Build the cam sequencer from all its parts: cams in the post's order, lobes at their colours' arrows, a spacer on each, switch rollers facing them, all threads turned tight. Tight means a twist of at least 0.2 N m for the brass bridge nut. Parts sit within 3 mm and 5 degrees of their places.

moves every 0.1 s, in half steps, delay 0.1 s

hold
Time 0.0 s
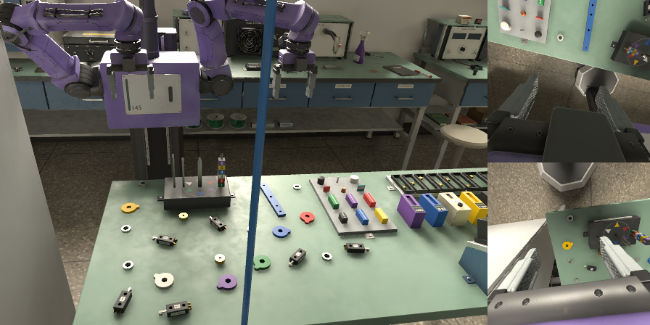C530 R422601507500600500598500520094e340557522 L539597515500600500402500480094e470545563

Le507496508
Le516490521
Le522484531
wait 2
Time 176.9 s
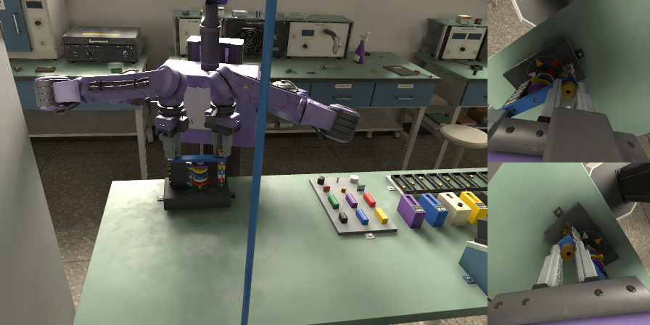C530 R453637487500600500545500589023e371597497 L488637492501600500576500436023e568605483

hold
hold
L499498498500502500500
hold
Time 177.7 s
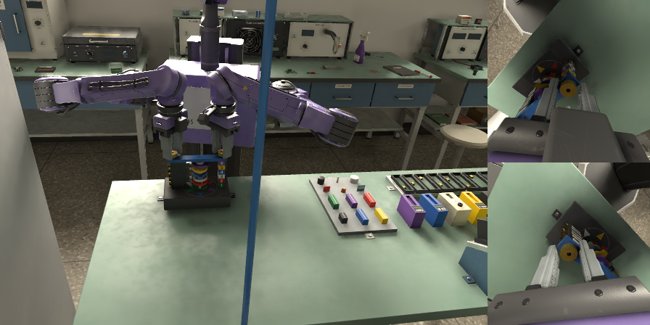C530 R452637487500600500543500590034e371597497 L488637492500600500580500440034e568605483

R500500500500398500500 L501500502500348500500
R500500500500394500500 L501500502500340500500e515432524
R500500500500392500500 L500500500500340500500
R500498500500392500500 L500498500499338498500e510432526
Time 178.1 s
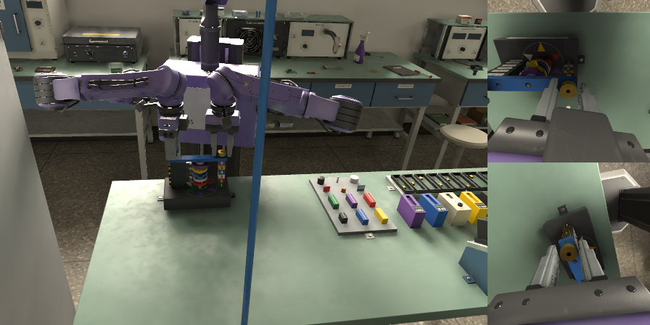C530 R453637487500600500489500599034e370594498 L488637492500600500599500517034e571595486

R500500500500394500500 L500498500500338500500
R500498500500394500500 L500498500500338500500
R500500500500394500500 L500498500500338500500e505434533
R500500500500392500500 L500498500499340498500
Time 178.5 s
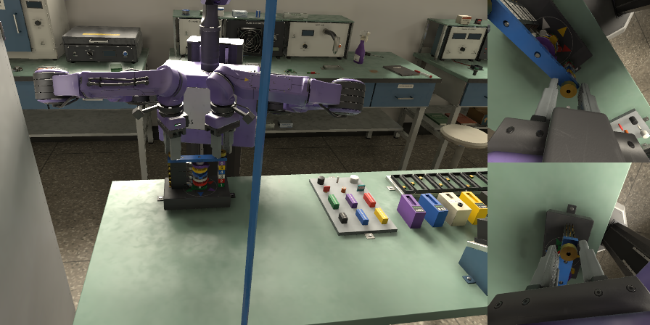C530 R453637487500600500438500578034e370592499 L488637492500600500551499586034e572584491

R500500500500392500500 L500500500499340498500e498438534
R498500501500392500500 L500500500499338498500
R500500500500392500500 L500500500498338501500e493440541
R500498500500392500500 L500498500498338501500
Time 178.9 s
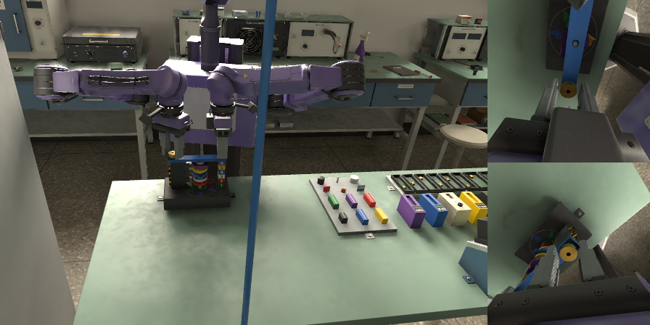C530 R452637487499600500405499532034e370590500 L488637492501600500469500595034e571574497

R500498500500392500500 L500498500498338501500e488440545
R500498500500392500500 L500498500500338500500
R500500500500392500500 L500500500500338500500e480438550
R500500500500394500500 L500500500500340500500
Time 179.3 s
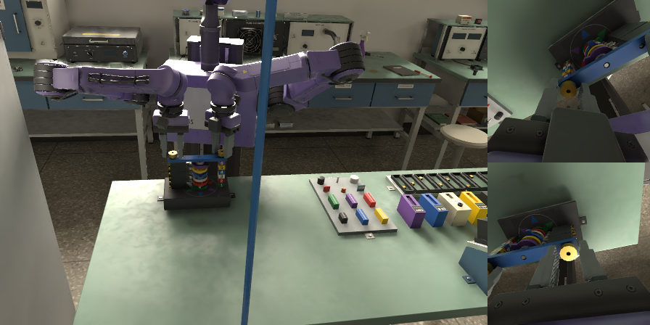C530 R453637487499600500403499475034e370588500 L488637492500600500408500539034e569564504

R500500500500394500500 L500500500500340500500e472438559
R500500500502392499500 L500498500500340500500
R501500502502398499500 L499498498499346498500e463442564
R500500500500424500500 L499498498499386498500
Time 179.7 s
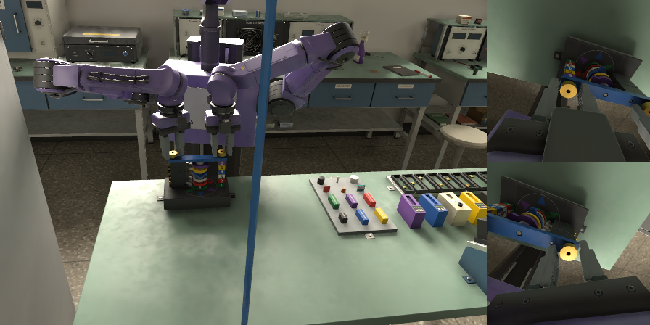C530 R453637487500600500432500427034e370586501 L488637492500600501410501457034e564554514

R500500500500456500500 L499500498497432500500
R500500500 L502500499
hold
L503500500500498500500
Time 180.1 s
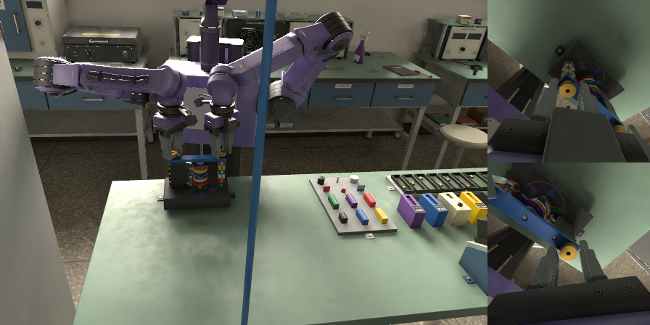C530 R453637487500600500447500415034e370586501 L488637492501600500427500432034e562551517

hold
R498500501500504500466 L498500501500508500466
R500500500500530500500 L498500501500548500500
R500500500500562500500 L500500500501594502500e527538455
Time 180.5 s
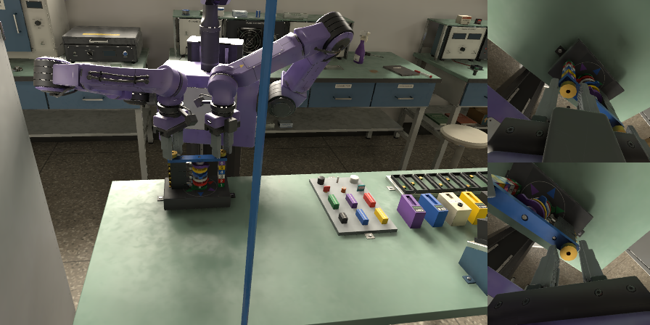C530 R453637487500600500444500417024e370586501 L488637492501600500423500436023e562551517

R500500500500588500500e498514494 L500500500501632502500
R500500500500600500500 L500500500503652500500
R500500500500604500500 L500500500501660502500e531566436
R500500500500606500500 L500500500501662502500e528568438
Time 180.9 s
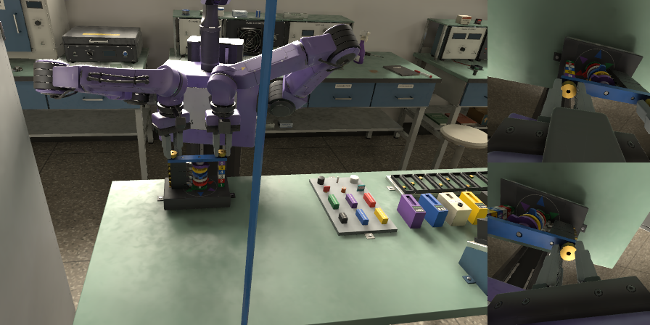C530 R453637487500600500412500452023e370588501 L488637492500600500400500504023e567560508

R500500500498606501500 L500498500501662502500e522570441
R500500500498606501500 L500498500501660502500
R500500500498606501500 L500498500500660500500e513568451
R499500498500606500500 L500498500500660500500
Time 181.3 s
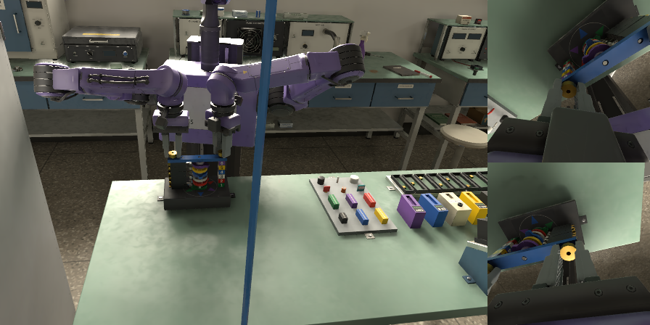C530 R453637487500600500400500506023e370589500 L488637492500600500437500578023e571570500

R499500498498606501500 L500498500502662499500e509568455
R499498498498606501500 L500498500502662499500
R499498498498606501500 L500498500503662500500e503568460
R499498498498608501500 L500498500503662500500
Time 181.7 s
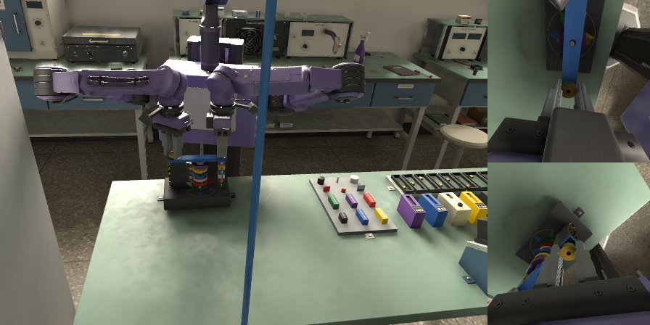C530 R453637487500600500419500559023e370591499 L488637492501600500518500598023e572580493

R497498500498608501500 L500498500503662500500e498570464
R497498500498606501500 L500498500501662502500
R497498500498606501500 L500498500500662500500e492568470
R497498500498606501500 L500498500500660500500
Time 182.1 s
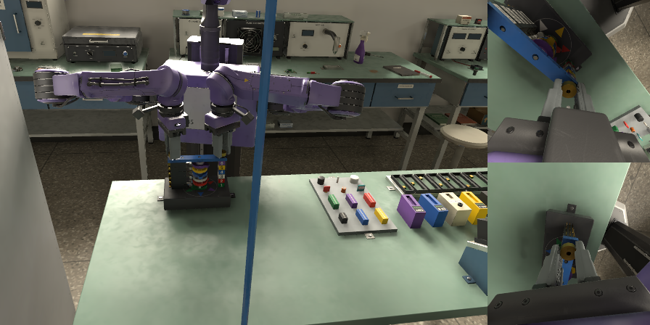C530 R453637487500600500463500593023e370593498 L488637492500600500586499551023e571590488

R497498500498606501500 L500498500500660500500e488570474
R497498500498606501500 L500498500500660500500
R497498500498606501500 L500498500501662502500e483574478
R498498501500602503500 L499498498501654502500
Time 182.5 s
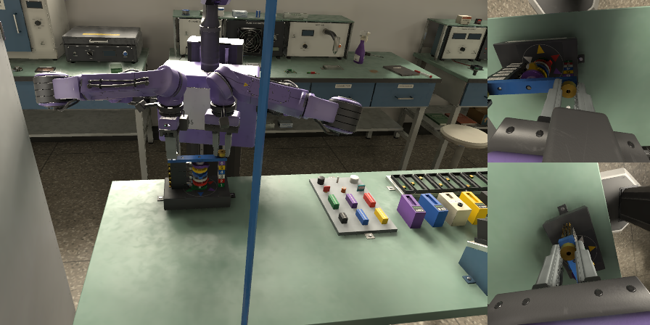C530 R453637487500600500518500598023e370595498 L488637492501600500595499469023e569601484

R498498501500576503500 L499498498501614502500
L499498498501568502500
R498498501500520500500
hold
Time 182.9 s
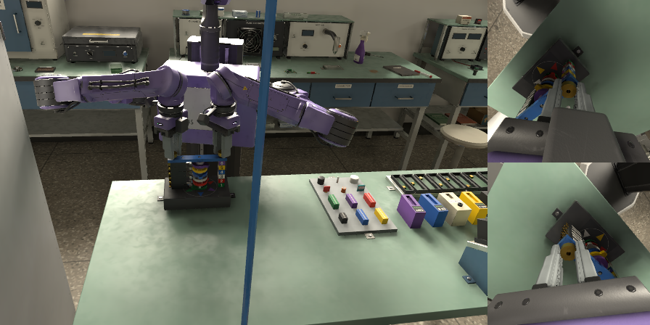C530 R453637487500600500549500587023e371597497 L488637492501600500569500427023e568607482

R498498501500502500500
hold
R498498501500494500511 L499498498500490500511
R498498501500468500500 L499498498500452500500e507480505
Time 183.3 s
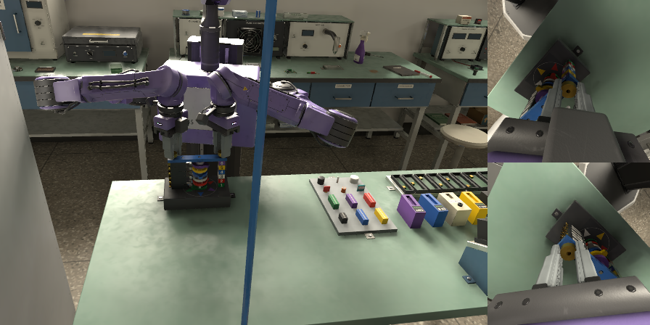C530 R453637487500600500550500587035e371597497 L488637492500600500568500426027e568607482

R498500501500436500500e501494502 L500498500500404500500
R500500500500410500500 L501500502500366500500
R500500500500398500500 L501500502500348500500e516436521
R500498500500394500500 L500500503500342500500
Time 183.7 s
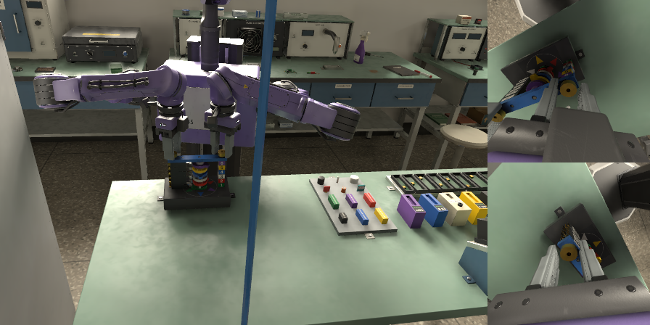C530 R453637487500600500514500599034e370595498 L488637492500600500597500475034e570599484

R500500500500394500500 L498500501500340500500e511434525
R500500500500392500500 L500498500499338498500
R500500500500392500500 L500498500499338498500e507432529
R500498500500392500500 L500498500499338498500
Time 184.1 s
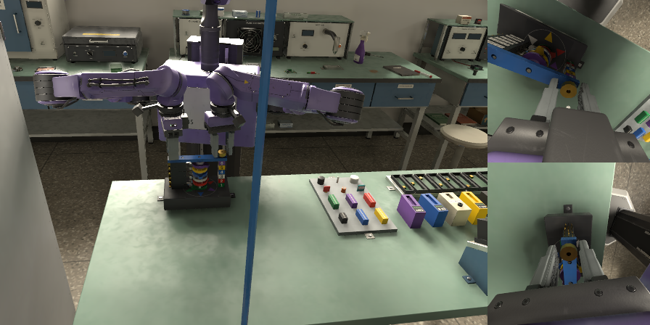C530 R453637487500600500458500591034e370593498 L488637492501600500583499556034e571589489

R500500500500392500500 L500500500498338501500e505438533
R500498500500392500500 L500500500498338501500
R500500500500394500500 L500500500498338501500e499440535
R500500500500394500500 L500498500500338500500
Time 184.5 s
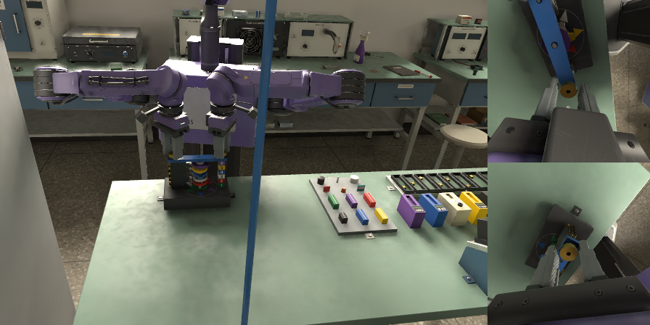C530 R453637487500600500416500554034e370591499 L488637492500600500511500599034e572579494

R500500500500394500500 L500498500500340500500e492438539
R500500500500392500500 L500498500500340500500
R500500500500392500500 L500500500500340500500e488438545
R500498500500392500500 L500500500500338500500
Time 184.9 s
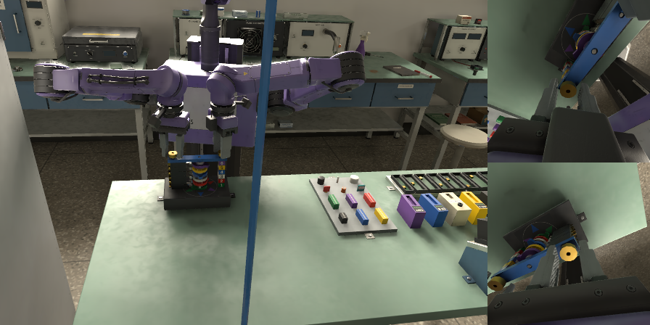C530 R453637487500600500400500500034e370588500 L488637492500600500433500574034e570569500

R498498501500392500500 L500500500500338500500e481438551
R500498500500392500500 L500498500500338500500e476438555
R500500500500392500500 L500498500499338498500
R500500500500392500500 L500498500499338498500e467438563
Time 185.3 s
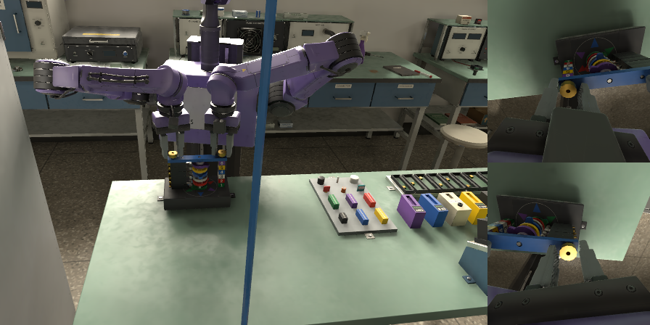C530 R453637487499600500416499446034e370587501 L488637492500600501400500497034e567559508

R500500500500398500500 L502498499499346498500
R498500501500424500500 L500498497498386501500
hold
L500500500498472501500
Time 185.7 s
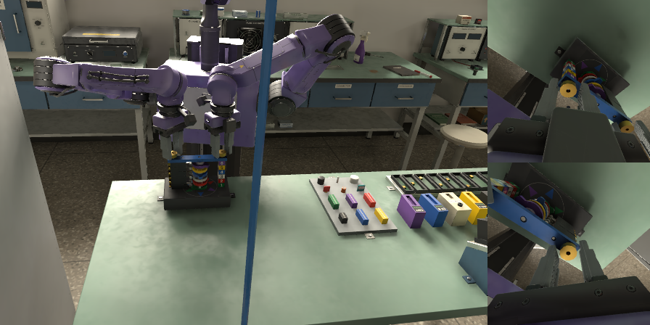C530 R452637487500600500448499414034e370585502 L488637492500600500424500435034e562551517

hold
hold
L500500500
R500500500500506500466 L500500500500508500466
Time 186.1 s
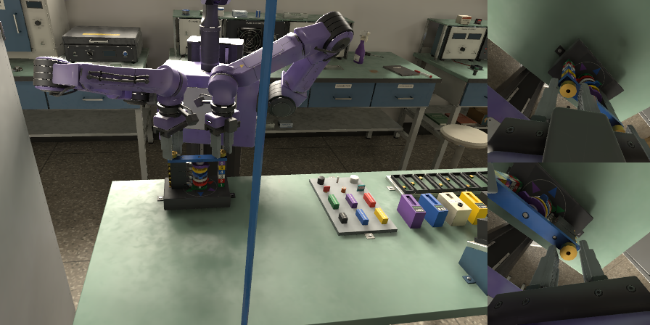C530 R452637487500600500451499413034e370585502 L488637492500600500427500432034e562551518

R500500500500532500500 L500500500502548499500e515520474
R502500499500562500500 L500500500502594499500
R502500499500586500500 L500500500502632499500e535556437
R502500499500600500500e501514492 L500500500501652502500
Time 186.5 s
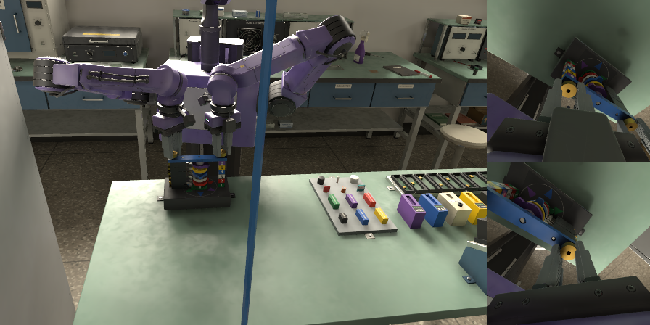C530 R452637487499600500431500427023e370586501 L488637492501600500407501463023e565555513

R502500499500604500500 L500500500501658502500
R502500499500606500500 L500500500503662500500e527566439
R500500500500606500500 L500500500503662500500
R499500498500608500500 L500500500503662500500e518568447
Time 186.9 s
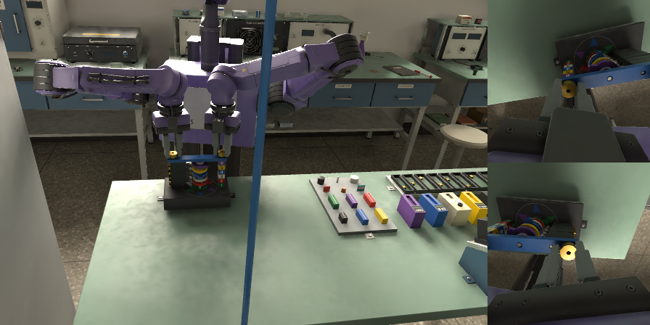C530 R453637487499600500403500474023e370588500 L488637492501600500411501545023e569565503

R499500498500608500500 L500500500501662502500
R499500498500608500500 L500500500501660502500e512570453
R499498498500608500500 L500500500501660502500
R499498498498608501500 L500500500501660502500e506570458
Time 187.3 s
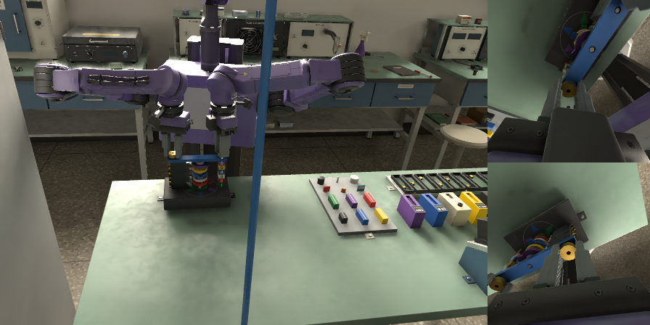C530 R453637487500600500405500530023e370590500 L488637492500600500475500597023e571575496

R499498498498606501500 L500498500503662500500
R499498498498606501500 L500498500502662499500e500568463
R499498498498606501500 L500498500502662499500
R497498500498608501500 L500498500500662500500e495570467
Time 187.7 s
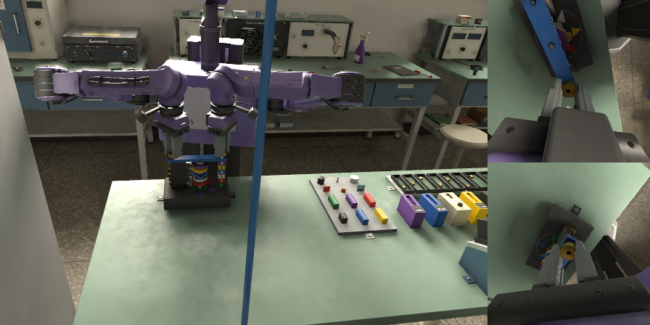C530 R453637487500600501435500576023e370592499 L488637492501600500557500582023e572585491

R497498500498608501500 L500498500501662502500
R497498500498608501500 L500498500501662502500e491572471
R497498500498608501500 L500498500501662502500
R497498500498608501500 L500498500500662500500e483572475
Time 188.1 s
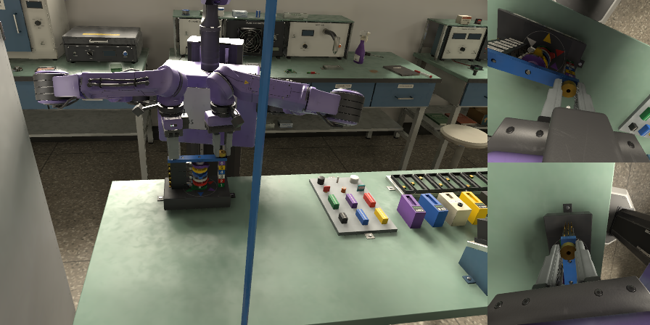C530 R453637487500600500486500599023e370594498 L488637492500600500599500511023e571595486

R497498500498608501500 L500498500500662500500
R497498500498602501500 L500498500500654500500
R496498501500576503500 L500498500500614500500
hold
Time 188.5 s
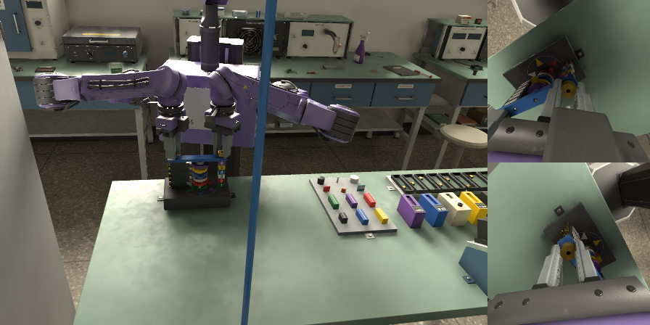C530 R453637487500600500538500592023e371596497 L488637492501600500576499436023e568605483

hold
hold
hold
hold
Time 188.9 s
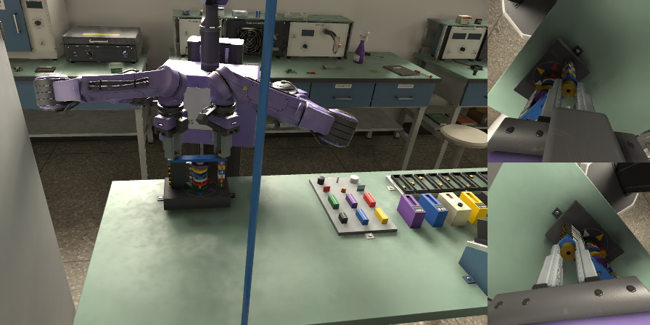C530 R453637487500600500546500589023e371596497 L488637492501600500568500426023e567606482

R497498503500468500511e500500500 L500498500500452500511e507486505
R497498503500436500500 L500498500500404500500
R498498501500408500500 L500498500500362500500e517444517
R500500500500398503500 L500500500500346500500
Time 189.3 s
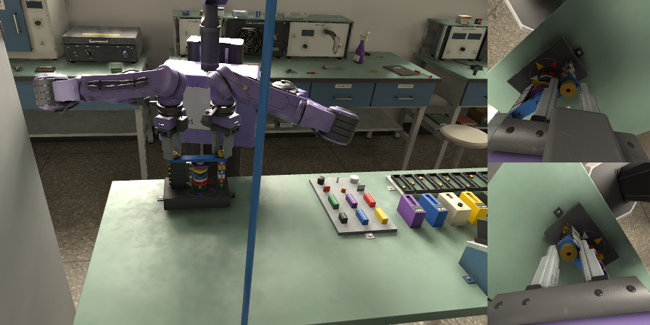C530 R452637487500600500523500597034e370596498 L488637492501600500589499455034e569602484

R500500500498394501500 L500500500500340500500e515432524
R500500500500394500500 L500500500500340500500
R500500500500392500500 L500498500498338501500e511434528
R500498500500392500500 L498498501498338501500
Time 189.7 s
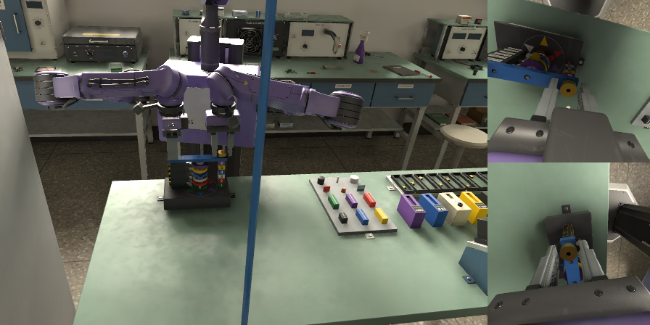C530 R452637487500600500468500595034e370593498 L488637492501600500593499537034e571592487

R500500500500392500500 L500498500500338500500e505436530
R500500500500394500500 L500500500500338500500
R500500500500394500500 L500500500500338500500e501436534
R500500500500394500500 L500500500499338498500
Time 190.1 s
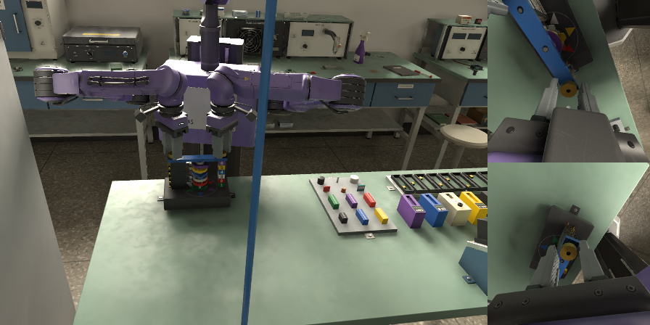C530 R453637487500600500422500562034e370591499 L488637492500600500532500595034e572581492

R500498500500392500500 L500500500499340498500e498438537
R500498500500392500500 L500498500500340500500
R500498500500392500500 L500498500500340500500e491438542
R500500500500392500500 L500498500500338500500
